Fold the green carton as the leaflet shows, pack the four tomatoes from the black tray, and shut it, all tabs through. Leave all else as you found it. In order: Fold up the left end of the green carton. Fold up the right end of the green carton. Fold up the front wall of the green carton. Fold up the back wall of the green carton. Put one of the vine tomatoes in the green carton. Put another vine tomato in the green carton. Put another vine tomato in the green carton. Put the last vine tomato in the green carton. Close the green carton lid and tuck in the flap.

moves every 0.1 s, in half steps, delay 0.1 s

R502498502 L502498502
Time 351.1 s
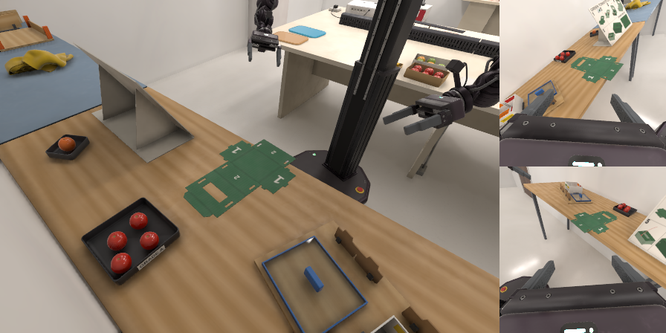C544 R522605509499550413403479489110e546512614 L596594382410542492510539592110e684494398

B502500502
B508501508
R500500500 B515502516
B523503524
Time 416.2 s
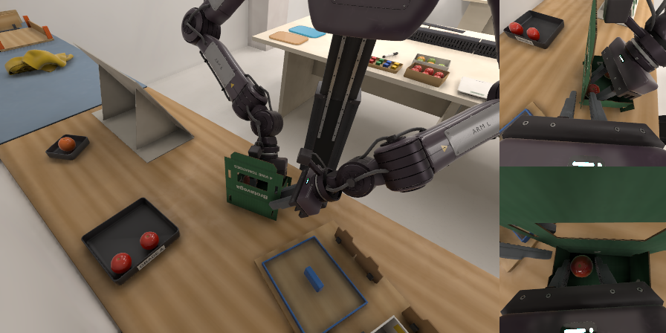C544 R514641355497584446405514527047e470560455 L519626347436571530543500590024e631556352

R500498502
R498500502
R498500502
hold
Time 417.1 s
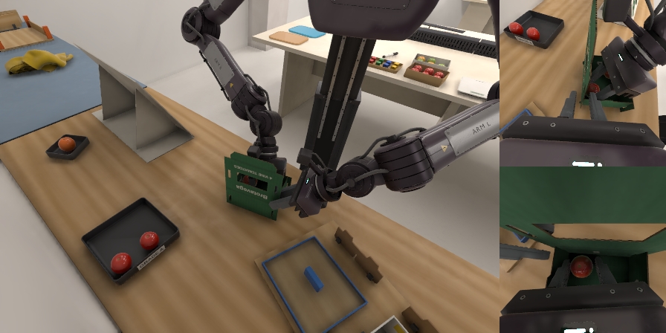C544 R513641355497584446405514527047e470559455 L519626347436571530543500590024e631556352

R500476504
R495450508e489486513
R493430509e484480516
R491418513
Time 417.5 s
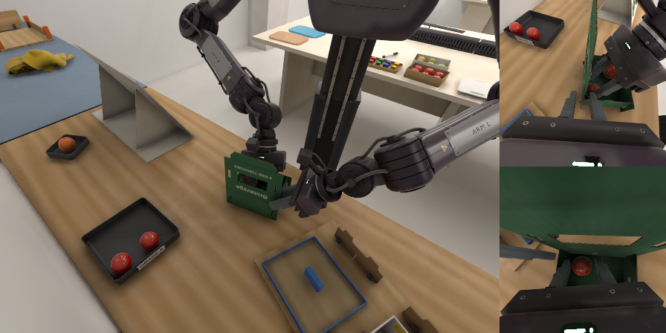C544 R512634356497584446405514527047e468557457 L519626347436571530543500590024e631556352

R476420520498496502500
R457434528498490504500
R430460539496482504500
R408482549496476504500
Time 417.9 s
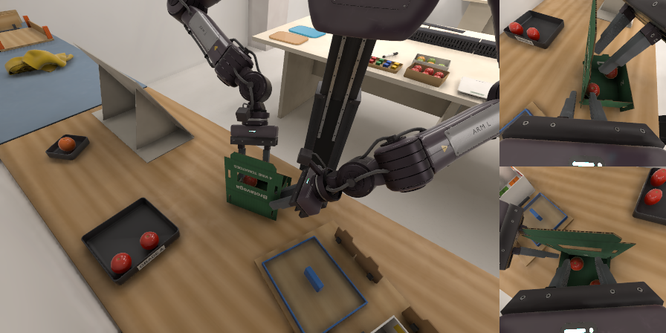C544 R502618363500583444403512519047e458540465 L519626347436571530543500590024e631557352

R395492541493472505500
R391496525493470505500
R392504495493470505500
R397510467493470505500
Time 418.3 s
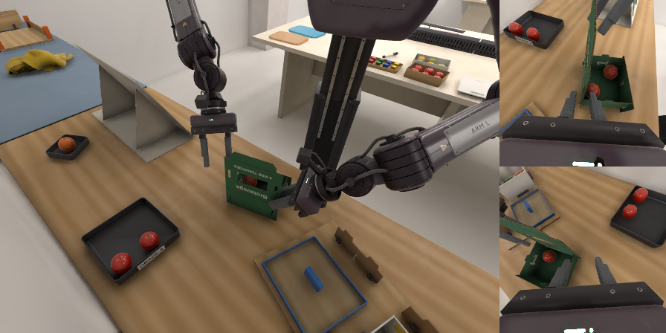C544 R478617367509580441400509496047e451519468 L519626347436571530543500590024e631556352

R403516446493472505500
R410518436493474505500
R412520433495474506500
R416518433495476506500
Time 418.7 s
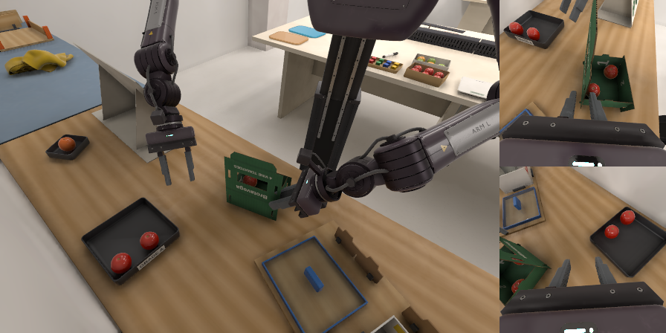C544 R456622354519578441403505475047e453532461 L519626347436571530543500590024e631556352

R426516438495478506500
R437514449495482506500
R454510463496486504500
R466506476498490504500
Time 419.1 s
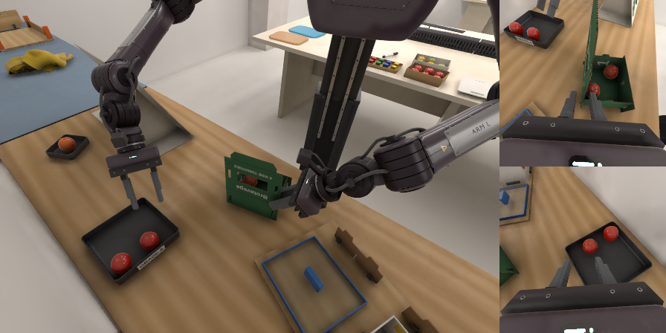C544 R442625342526576441408501461047e455540445 L519626347436571530543500590024e631557352

R483500488
hold
hold
hold
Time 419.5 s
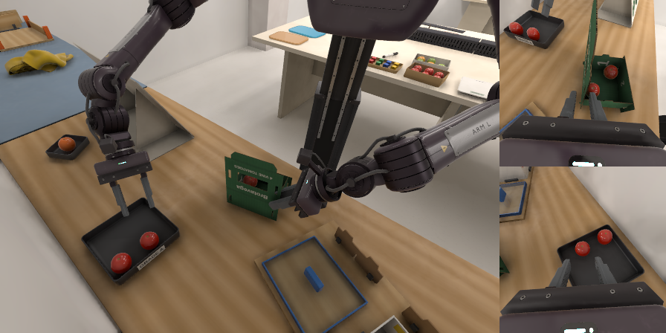C544 R439626340526577441409500459047e456541441 L519626347436571530543500590024e631557352

R502498502
hold
hold
hold
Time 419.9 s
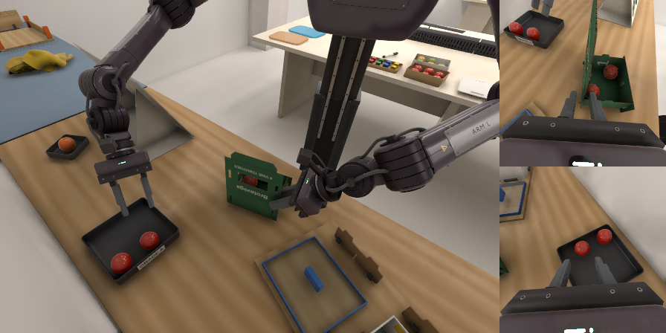C544 R439626340526577441409500459047e456541441 L519626347436571530543500590024e631557352

hold
hold
hold
hold
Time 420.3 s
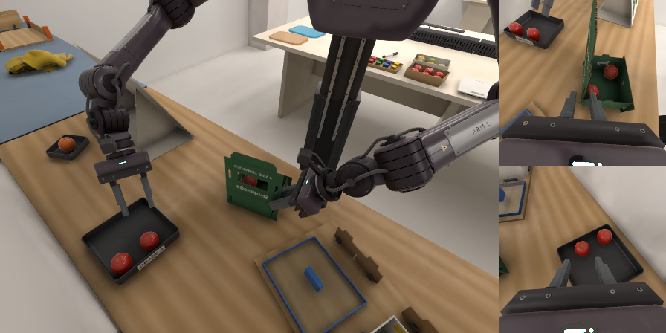C544 R439626340526577441409500459047e456541441 L519626347436571530543500590024e631557352

hold
hold
hold
hold
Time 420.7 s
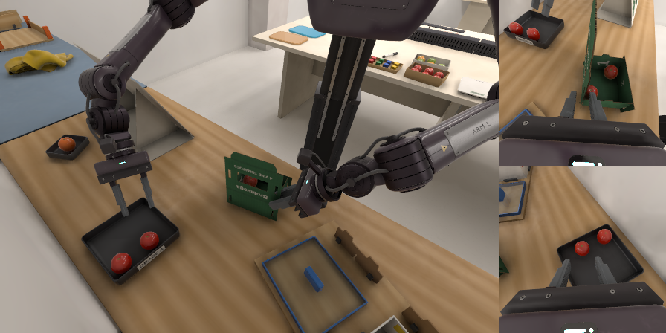C544 R439626340526577441409500459047e456541441 L519626347436571530543500590024e631557352

hold
hold
hold
hold
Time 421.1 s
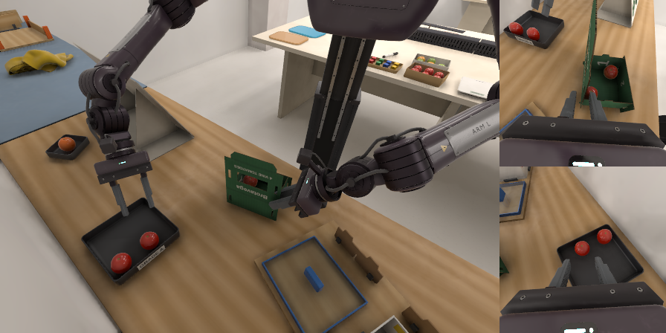C544 R439626340526577441409500459047e456541441 L519626347436571530543500590024e631557352

hold
hold
hold
hold
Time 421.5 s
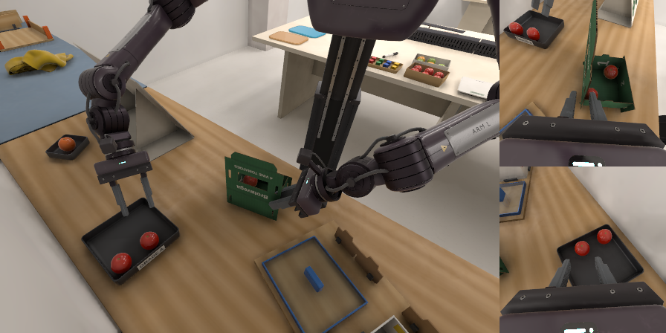C544 R439626340526577441409500459047e456541441 L519626347436571530543500590024e631557352

hold
hold
hold
hold
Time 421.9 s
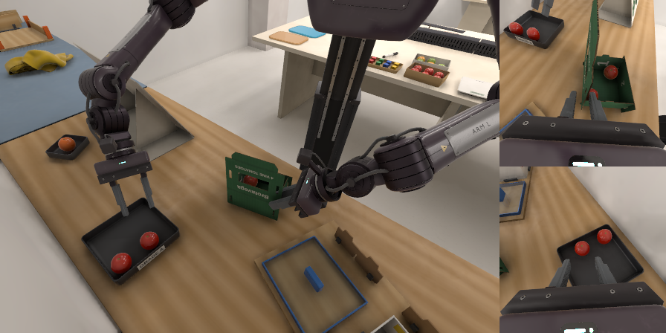C544 R439626340526577441409500459047e456541441 L519626347436571530543500590024e631557352

hold
hold
hold
hold
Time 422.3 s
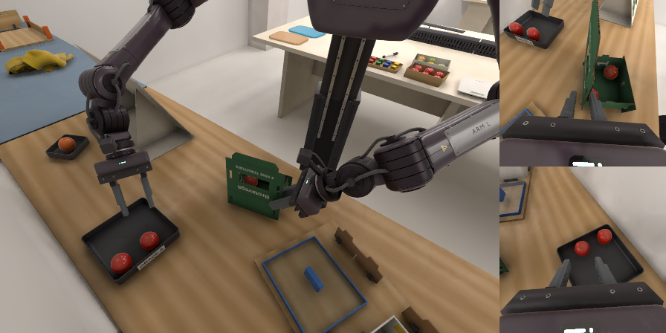C544 R439626340526577441409500459047e456541441 L519626347436571530543500590024e631557352

hold
hold
hold
hold
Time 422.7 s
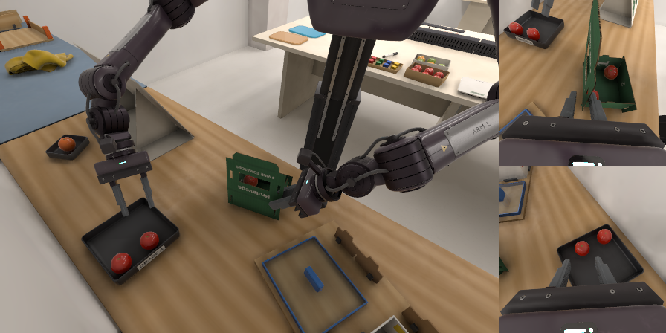C544 R439626340526577441409500459047e456541441 L519626347436571530543500590024e631557352

hold
hold
hold
hold
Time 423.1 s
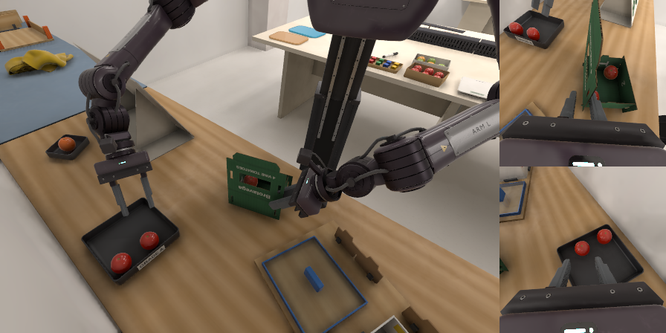C544 R439626340526577441409500459047e456541441 L519626347436571530543500590024e631557352

hold
hold
hold
hold
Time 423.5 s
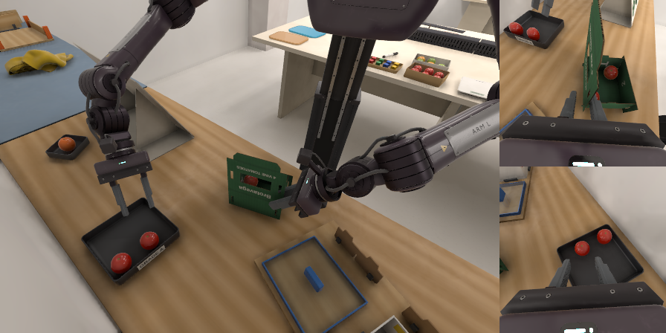C544 R439626340526577441409500459047e456541441 L519626347436571530543500590024e631557352

hold
hold
hold
hold
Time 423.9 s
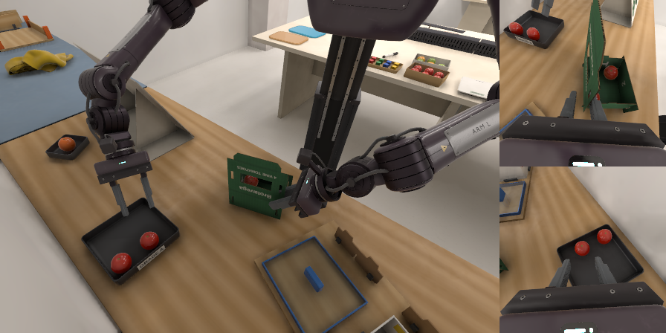C544 R439626340526577441409500459047e456541441 L519626347436571530543500590024e631557352

hold
hold
hold
hold
